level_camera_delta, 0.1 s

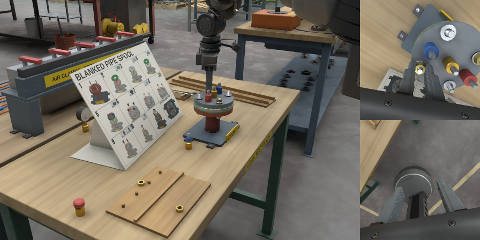R 553 223 1174, 0 100 0, 94 0 35, 57. L 98 393 1102, 0 100 0, -12 0 -99, 16. Base. Camera 541, 0 42 91, 100 0 0

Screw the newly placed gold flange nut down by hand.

R500500500 L500500500500500500515 B500500500
